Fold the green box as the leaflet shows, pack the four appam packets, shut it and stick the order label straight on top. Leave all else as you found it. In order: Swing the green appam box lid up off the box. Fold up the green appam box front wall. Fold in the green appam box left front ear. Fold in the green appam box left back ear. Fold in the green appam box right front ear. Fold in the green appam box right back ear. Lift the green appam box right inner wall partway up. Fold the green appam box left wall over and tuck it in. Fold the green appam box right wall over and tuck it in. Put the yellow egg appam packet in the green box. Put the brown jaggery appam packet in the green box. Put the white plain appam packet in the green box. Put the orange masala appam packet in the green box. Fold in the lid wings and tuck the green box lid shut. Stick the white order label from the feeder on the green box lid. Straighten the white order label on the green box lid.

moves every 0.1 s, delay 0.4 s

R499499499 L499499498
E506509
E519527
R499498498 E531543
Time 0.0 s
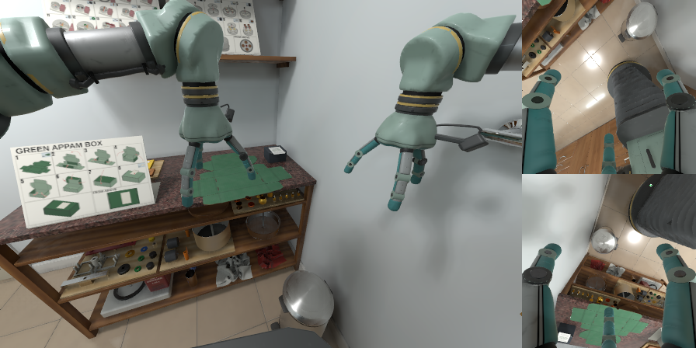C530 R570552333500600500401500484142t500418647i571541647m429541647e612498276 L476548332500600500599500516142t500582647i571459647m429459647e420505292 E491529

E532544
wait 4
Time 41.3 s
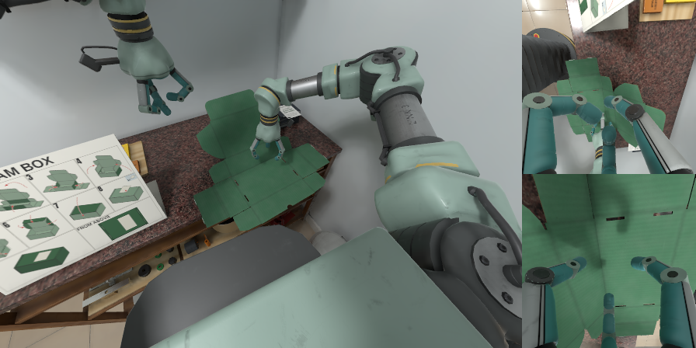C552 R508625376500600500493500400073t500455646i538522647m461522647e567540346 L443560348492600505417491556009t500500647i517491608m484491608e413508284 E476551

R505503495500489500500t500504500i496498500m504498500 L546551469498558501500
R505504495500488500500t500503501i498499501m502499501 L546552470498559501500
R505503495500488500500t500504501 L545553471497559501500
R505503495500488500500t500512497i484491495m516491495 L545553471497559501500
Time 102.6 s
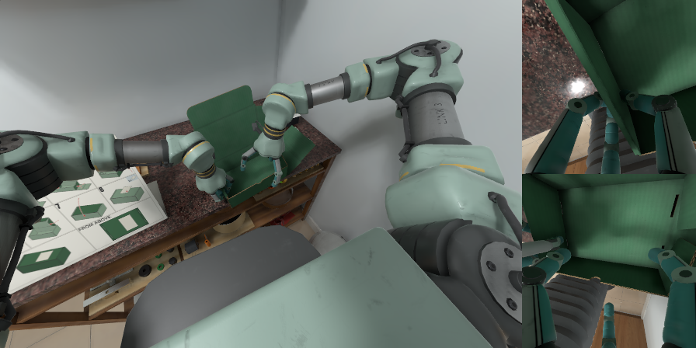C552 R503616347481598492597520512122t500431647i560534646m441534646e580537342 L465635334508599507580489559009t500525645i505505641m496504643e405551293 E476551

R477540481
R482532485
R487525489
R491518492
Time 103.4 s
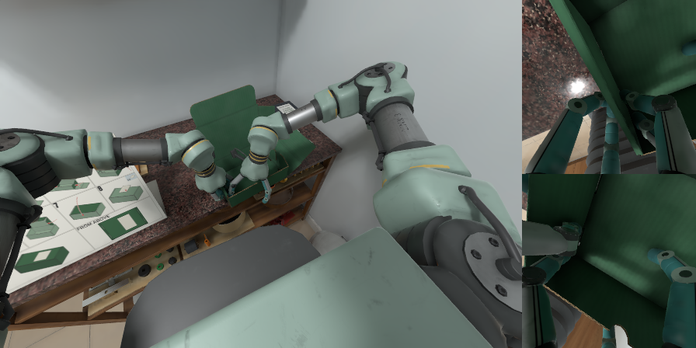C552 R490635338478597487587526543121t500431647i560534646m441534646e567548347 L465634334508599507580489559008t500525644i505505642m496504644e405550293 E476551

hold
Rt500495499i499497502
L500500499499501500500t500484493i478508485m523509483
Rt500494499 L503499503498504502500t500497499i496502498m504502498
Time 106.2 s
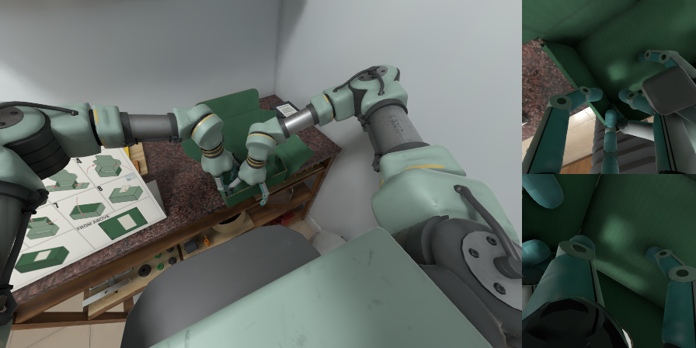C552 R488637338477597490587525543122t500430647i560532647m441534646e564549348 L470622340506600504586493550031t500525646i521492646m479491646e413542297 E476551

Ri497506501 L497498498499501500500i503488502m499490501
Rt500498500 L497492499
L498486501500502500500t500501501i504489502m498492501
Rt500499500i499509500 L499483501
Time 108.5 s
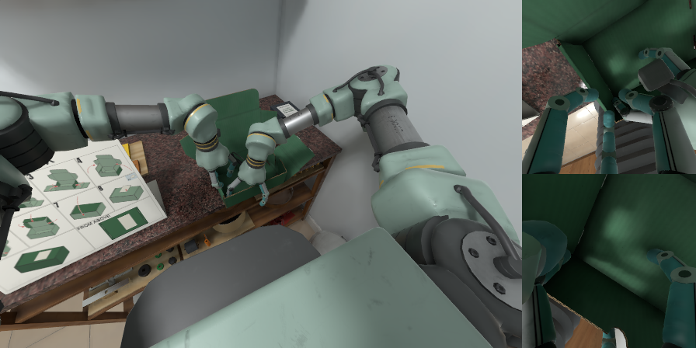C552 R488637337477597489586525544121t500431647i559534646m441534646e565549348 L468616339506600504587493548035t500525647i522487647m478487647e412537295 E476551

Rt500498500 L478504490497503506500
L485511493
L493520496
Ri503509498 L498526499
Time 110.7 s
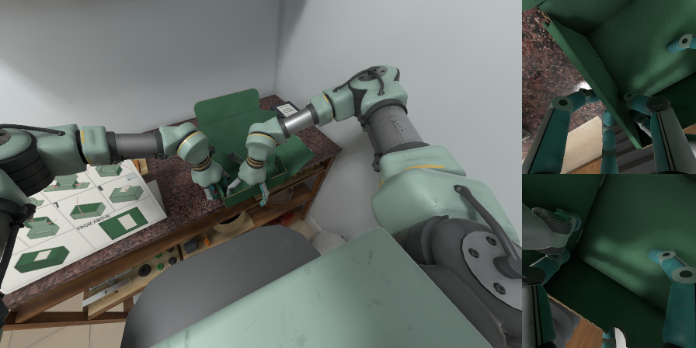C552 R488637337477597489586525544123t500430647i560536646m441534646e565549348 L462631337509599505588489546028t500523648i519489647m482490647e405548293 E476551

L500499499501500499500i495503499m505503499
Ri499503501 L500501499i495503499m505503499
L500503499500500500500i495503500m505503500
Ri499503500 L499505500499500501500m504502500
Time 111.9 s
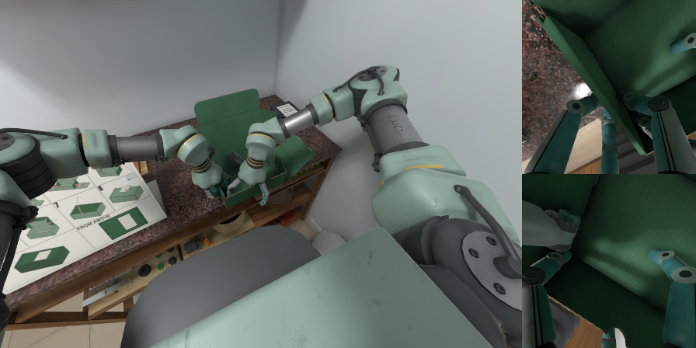C552 R489637338477597490587525544121t500432647i560535646m441534646e565549348 L462634337510599505588489546004t500519645i505498645m495499645e405550293 E476551

hold
R501500499
R501496499i497501501
R499496499497504500500
R497496498498509500500i497501501
R495498498498513500500
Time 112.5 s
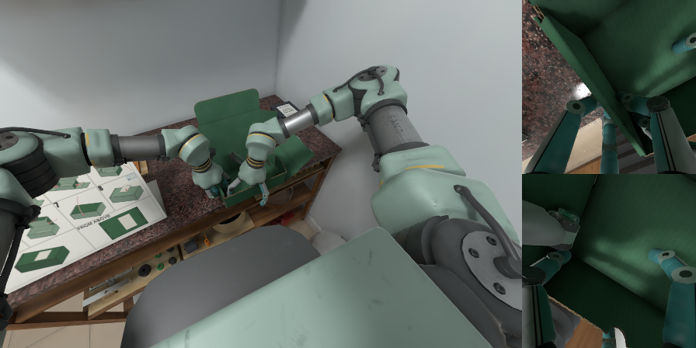C552 R489637338478597489587525543121t500432647i560535646m441534646e565549348 L462634337509599505588490546003t500518644i505498645m495498645e405550293 E476551

R495499498499514500500i498500501
R495501498i499499500
R497503498
R498505497i499499500
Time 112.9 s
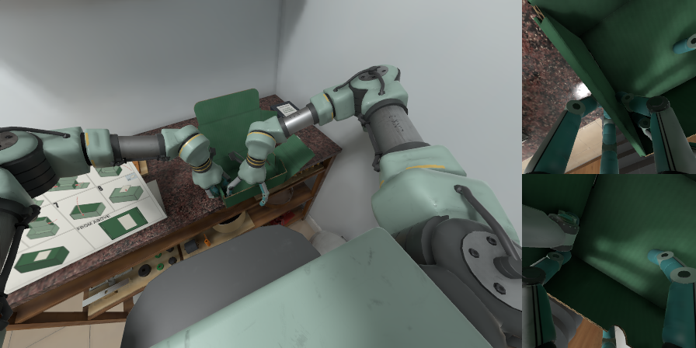C552 R488636337477597488588525540121t500432647i559536647m441534646e565549347 L462634336509599505588490546003t500518644i505498645m495498645e405549293 E476551

R498506497
R499506497
Ri499498501
R500505498498500500500
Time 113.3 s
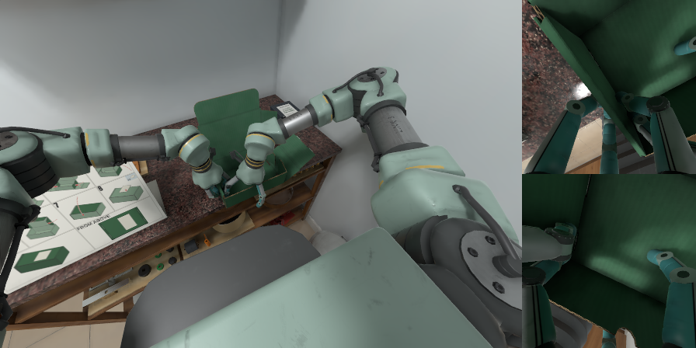C552 R487636337476597491592526529121t500432647i559535647m441534646e565550348 L462634337509599505588490546003t500518644i505498645m495498645e405549293 E476551

hold
Ri499497501
Ri500497501
R500499499500500500500
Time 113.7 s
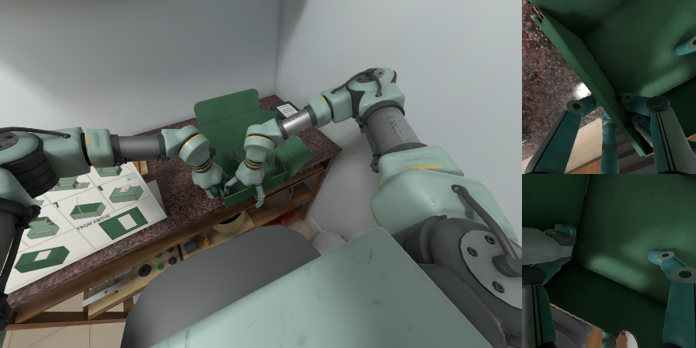C552 R486636338476597493592525529121t500432647i559536646m441534646e564550348 L462634337509599505588490546003t500518644i505498645m495498645e405549293 E476551

hold
R499499499
hold
hold
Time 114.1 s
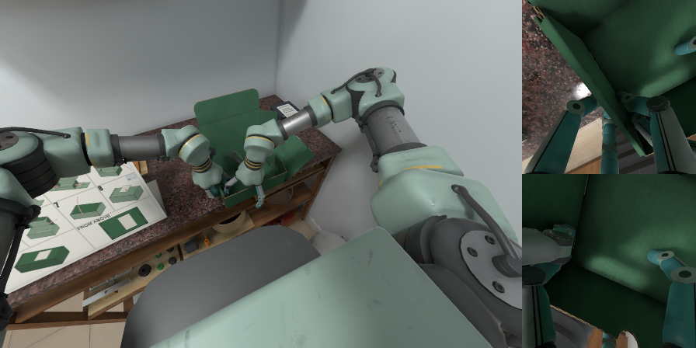C552 R486637338476597493593525528121t500432647i559535646m441534646e564550348 L462634337509599505588490546003t500518644i505498645m495498645e405549293 E476551

Rt500498500i502500500m498501500 L502501500499500502500t500482491i476513481m524513481
Ri502501500 L504499501498500505500t500496498i494503496m506503496
Ri502501500 L506498502497500507500t500501500i502500500m498500500
Rt500497500i502502500 L507494503496500508500t500503500i504499500m496499500
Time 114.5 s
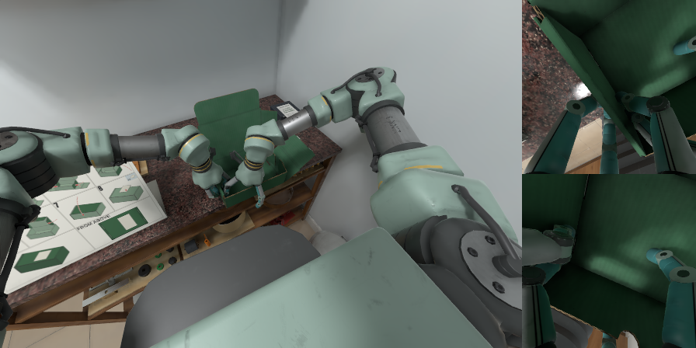C552 R487637337476597494593524528120t500432647i559533647m441534646e564550348 L462634337509599505588490546003t500518644i505498645m495498645e405549293 E476551

L506482502t500504501i505499500m495499500
Rt500496499 L504468501499500502500t500506501i508498500m492498500
Rt500495499i501502499 L502456499501500499500t500508501i516493500m483493500
L500452498t500506501i516493500m483493500
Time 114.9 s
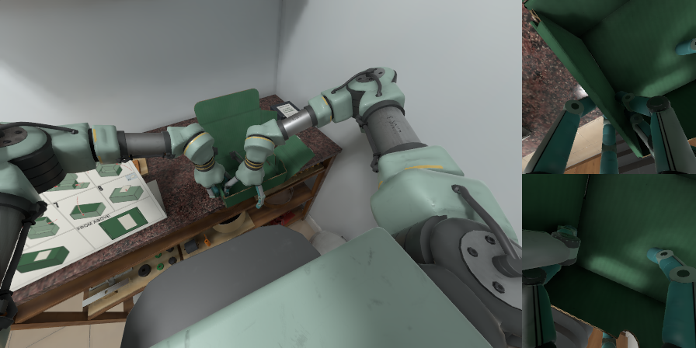C552 R487636337476597493593525528122t500432647i560533647m439535646e564550348 L463634337504600502589496546006t500519644i506496645m494496645e408548295 E476551

Rt500494499 L502459499502500497500t500501501i514493500m486493500
L504471501502500497500t500498501i507496501m491495500
Rt500496499 L509485503501500497500i499500500m498499500
L512494505i496502500m504502500
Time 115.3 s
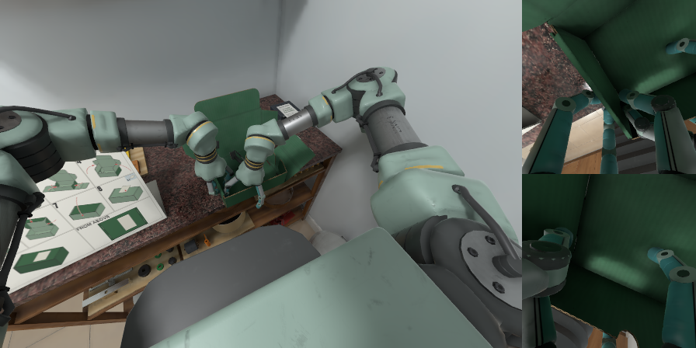C552 R487636337476597493593525528123t500431647i561534647m439535646e564550347 L463625337501600501589499546029t500527646i518490646m482490646e411542295 E476551

Rt500498499 L510498504i495502500m506502500
Rt500499499 Lm505502501
Ri499501500
Rt500499500
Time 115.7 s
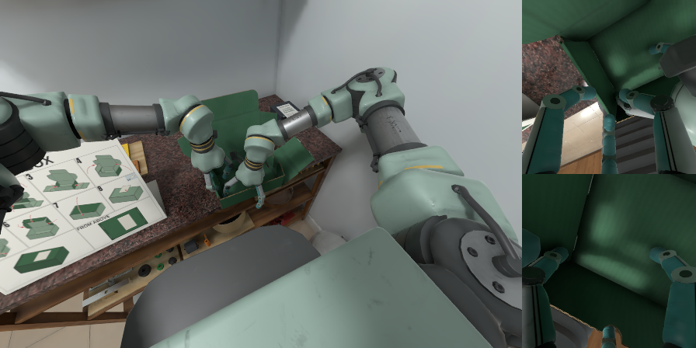C552 R487637337476597493593525528127t500428646i562536646m439535646e564550348 L465616338504600502589495546042t500526647i526486646m472485646e410536294 E476551

Rt500500501
hold
Rt500501500
Ri499500501
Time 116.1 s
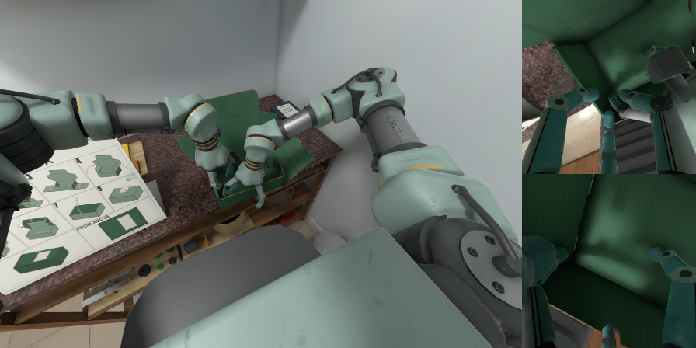C552 R487637337476597493593525529126t500428646i562536646m439535646e564550347 L467616339504600502589495546035t500526647i522487646m477487647e412537295 E476551

Ri499499501
hold
L499499498
Rt500499500
hold
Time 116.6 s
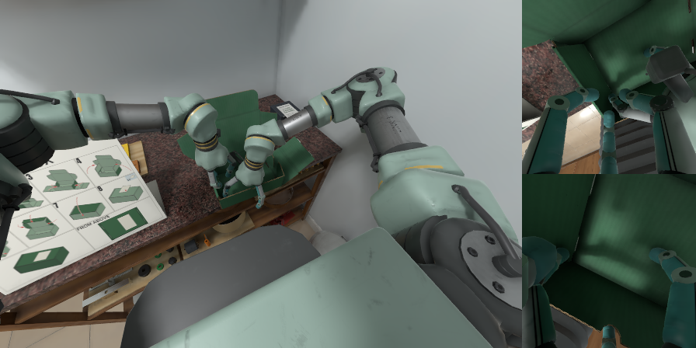C552 R487636337476597493593525528125t500429646i561536647m439535646e564550347 L467616339504600502589495546035t500526647i522487646m478487647e412537295 E476551

hold
R499503498498499500500 L485498493499502502500
R499506497497499500500t500499501 L472498488498504505500
R499508497i499499500 L471503488498504505500
L480510491
L491519496
R500508498 L497526499500501500500
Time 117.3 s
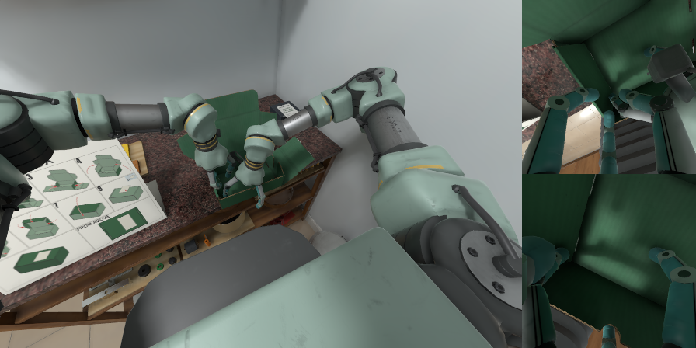C552 R487636337476597493593525528125t500430646i561536647m439535646e564550347 L467616339504600502589496546035t500526647i522487646m478487647e412537295 E476551

Rt500499499 L499529500501500498500
R500507497i498498502 L500529500502500495500
L498526499503500493500
L497521498504500492500
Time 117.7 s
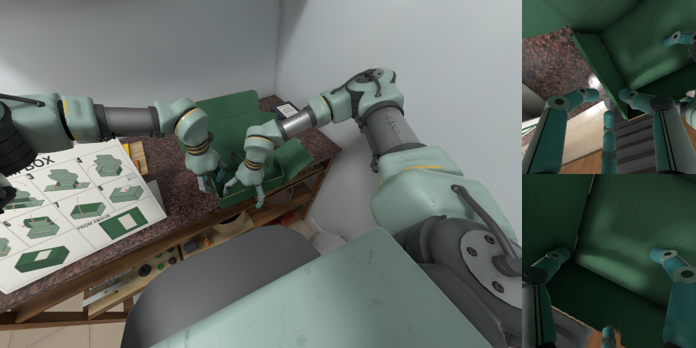C552 R486637338476597494593525529126t500429647i562536646m439535646e564550348 L459619336500600500590500543035t500526647i522487646m478487647e408536294 E476551

L497513498503500493500
Ri498498502
hold
Rt500501500
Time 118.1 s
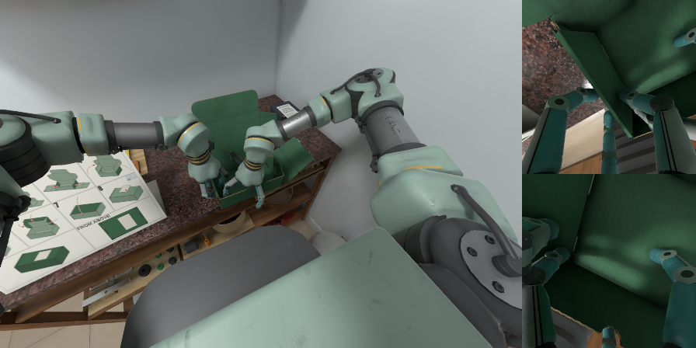C552 R486637338476597494593524529125t500430647i561536646m439535646e563550348 L459628336503600502590496542035t500526647i522487646m478487647e406544294 E476551

Lt500498500
Ri497497503
Lt500499500i497501501m504502500
Li496502501m505503500
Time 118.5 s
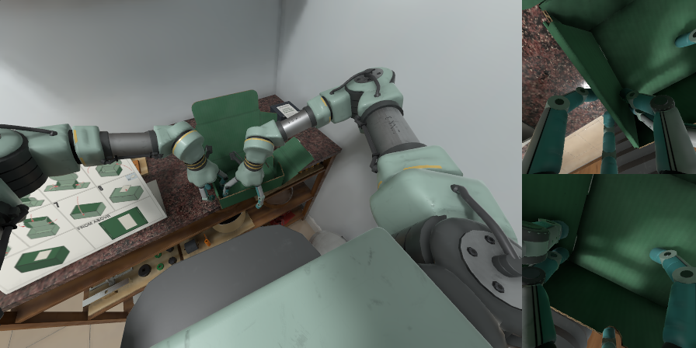C552 R486637338476597495593524529126t500429646i562536646m439535646e563550348 L459631336509599504590490542036t500527647i522487646m478487647e403547292 E476551

Ri497497502 L499500499501500499500i496502500m505503499
Li495503500m505503500
Li495503500m505503500
L499500499501500499500i495503500m504502500
Li495503500m505503500
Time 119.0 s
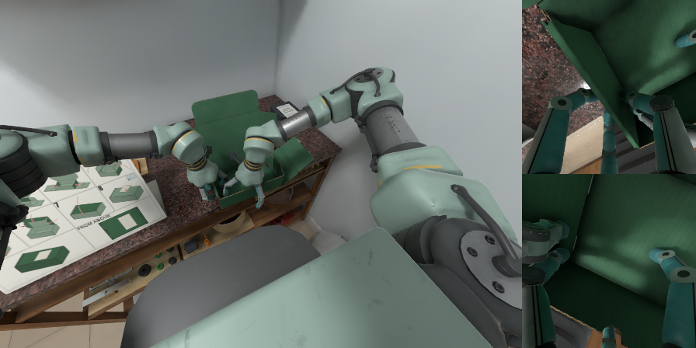C552 R486637338476597495593524529125t500430646i562536647m439535646e563550348 L459631336510599504590490542031t500527647i520489647m481489647e402548292 E476551

L499499499501500498500i495503500m505503500
Ri497497501 L499500499i495503500m505503500
L499502499500500499500i495503499m505503499
L499505499499500501500i494503499m505503499
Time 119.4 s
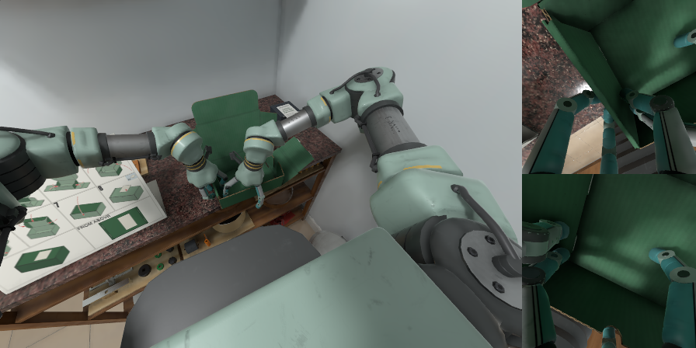C552 R486637338477597495593524529125t500430647i561536647m439535646e563550348 L459631336511599506590488542023t500527647i514492647m486492647e402548291 E476551

L500508500499500502500i495503500m505503500
Ri497496502 L500509500499500503500t500498499i497502500m503502500
Lt500486495i486508490m514508490
Ri496496502 Lt500474487i473516475m527516475
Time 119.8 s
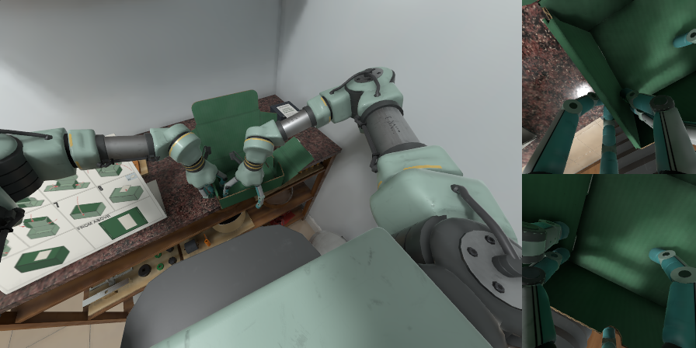C552 R486637338477597495593524529125t500430647i561536646m439535646e563550348 L459632336512599506590486542015t500527647i509495647m492495647e401549291 E476551

Lt500468482i466520463m535520463
Lt500474485i467518466m533518466
Lt500473484i466518466m534518466
hold
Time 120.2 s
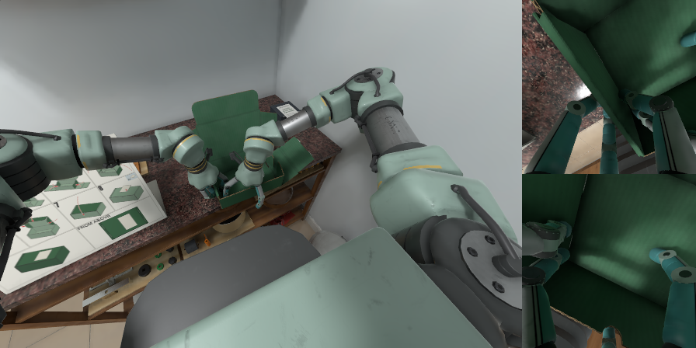C552 R486637338477597495593524529125t500430647i562536646m439535646e563550348 L459634336510599505590489542006t500522645i506498646m494498646e402549292 E476551

Ri496495502 Lt500474484
R500503497
R500500497
R497500496495500501500
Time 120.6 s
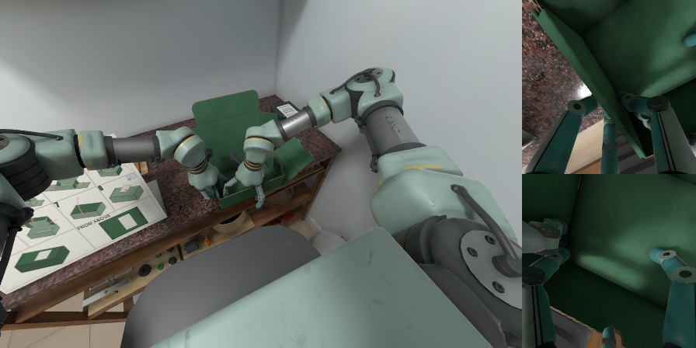C552 R486637338477597495593524529125t500430647i561536646m439535646e563550348 L459634336509600505590490542003t500518644i505499645m495499645e403549292 E476551

R495500494494501501500
R492501492494502501500i495495502
R492502491494502501500
R493503492i493494502
R496503494496501501500i492493502
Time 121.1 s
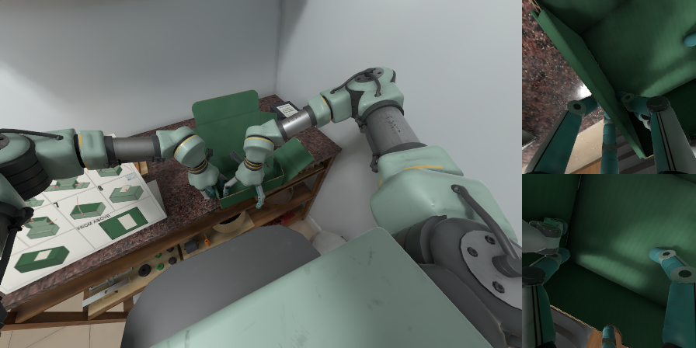C552 R486637337477597494593524528125t500430647i562536647m439535646e564550348 L459634336509600504590490542003t500518644i505498645m495498645e403549292 E476551

Ri490492502
Ri489492503
Ri488492503
hold
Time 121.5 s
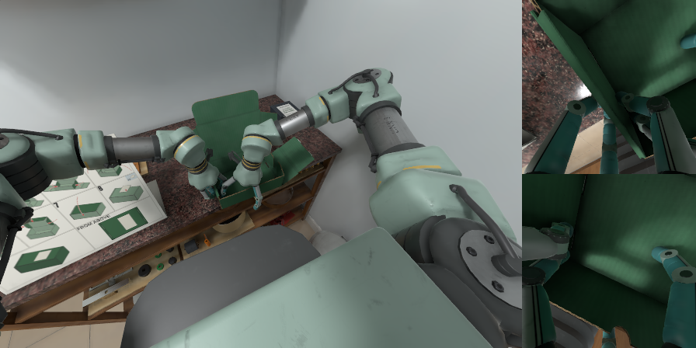C552 R484636336476597491594525525128t500430647i565537646m439535646e562551348 L459634336509600504590490542003t500518644i505498645m495498645e403549292 E476551

Ri488492503
R499500497499500500500i487492503
R499498498500500500500
R499497498i488494503
R499497498
R498498498500500501500i497500500
Ri500502500
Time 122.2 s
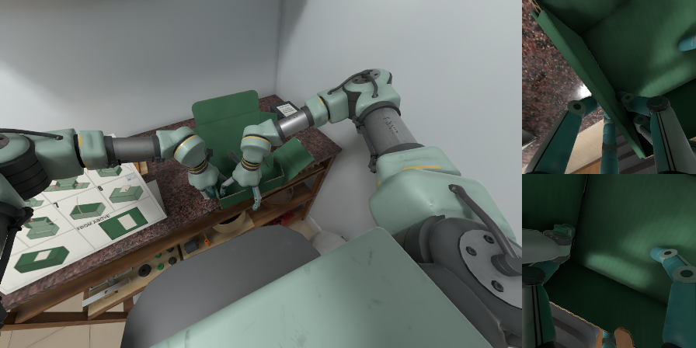C552 R484636336476597491594526524125t500430646i563534646m439535646e562551348 L459634336509600504590490542003t500518644i505498645m495498645e403549292 E476551

R498501498t500499500i503503499
R499503498500500500500i505504499
R499506498i506505499
R500507499t500497499i507505498
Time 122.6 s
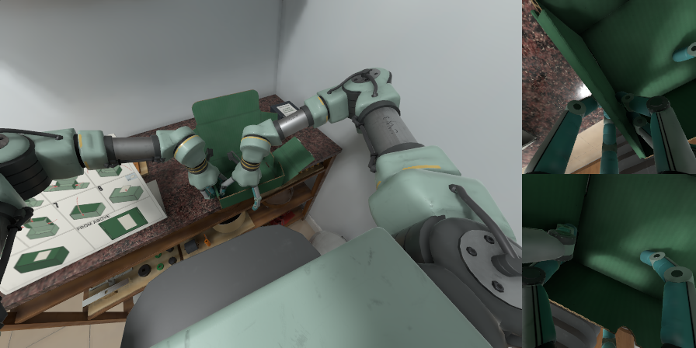C552 R484636335476597492594525524117t500430647i552529649m439535646e562550348 L459634336509600505590490542003t500518644i505499645m495498645e403549291 E476551

R500508499i508506498
R500507499t500496499i510507498
Ri511508498
Rt500495499i513509498
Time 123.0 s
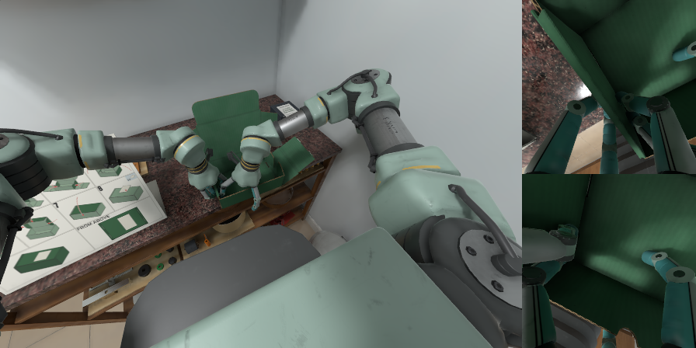C552 R483636335475597492594526524117t500432647i553531648m439535646e562551348 L459634336509600505590490542003t500518644i505499645m495498645e403549292 E476551

Rt500495500i514510498
Rt500494499i516511497
Ri517512496
Rt500493499i516512496
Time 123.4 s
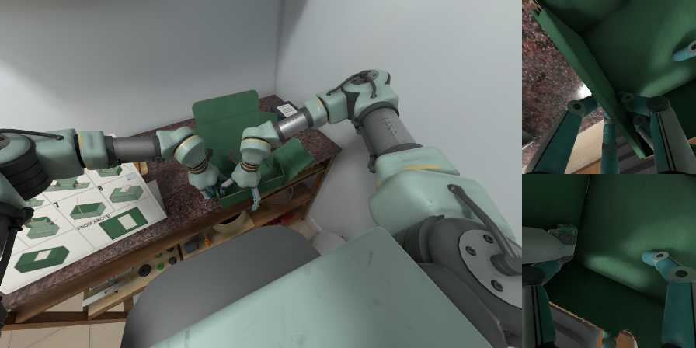C552 R483636336475597493594526524117t500432647i553530647m439535646e562551348 L459634336509600505590490542003t500518644i505499645m495498645e403549292 E476551

L501499500499500501500t500486493i481511485m519511485
Rt500493499 L503497501498501503500t500501500i499500500m501500500
Ri504506498 L504496502497501506500t500502500i501499500m499499500
Rt500492498i501505499 L505494503497501507500t500503500i502499500m498499500
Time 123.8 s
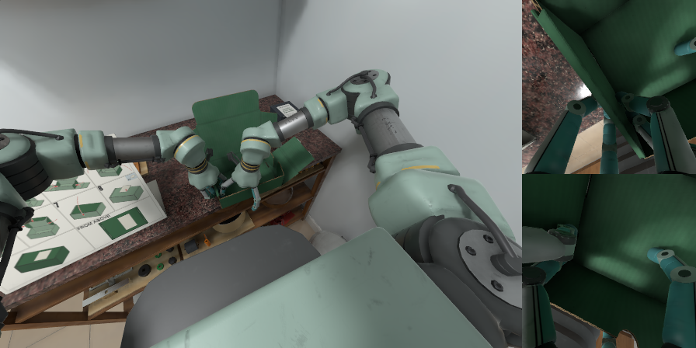C552 R483637336475597494594526524124t500431647i563535646m439535646e562551348 L459634336509600505590490542003t500518644i505498645m495498645e403549292 E476551

Ri499504500 L504487503497501506500t500504500i503500499m497500499
Rt500495499i497501502m501499501 L502474502t500510501i514494499m486494499
Rt500503501i488495504m508495502 L500461500t500508501i518492499m482492499
Rt500509501i481490504m515491502 L499453499501501500500t500504501i518492499m482492499
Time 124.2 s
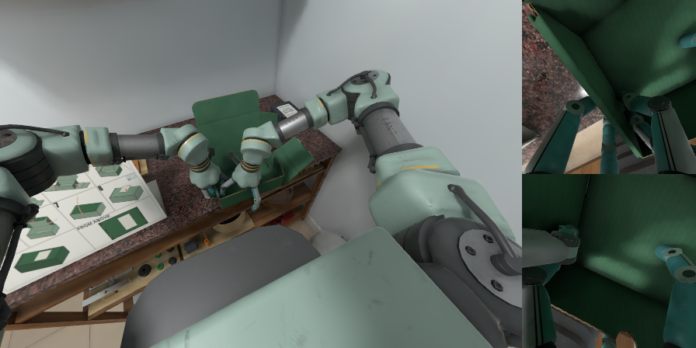C552 R483637336475597493593526524130t500431647i569539645m439535646e562551348 L459634337505600502591495542007t500520644i507496646m493496646e405548293 E476551

Rt500516501i473485504m521488501 L499457498501500499500t500498501i510495500m491495500
Ri473486504 L501467500501500498500t500496501i501499501m499499501
Rt500502500i480490502m503498500 L506479501i497501501m503501501
Rt500494500i489496501m493504500 L510489504501500498500i496502501
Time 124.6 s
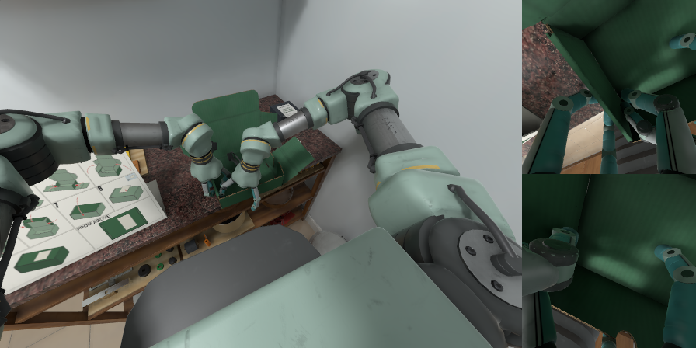C552 R483637336475597494594526524124t500433647i568538645m443533648e561551348 L460626337501600500591499541034t500529645i520489645m480489645e409543295 E476551

Rt500490500i495500501m489507500 L511496504
Rt500490499i498502501m489506499
Rt500491499i499503501m491505499
Ri500503501m493504499
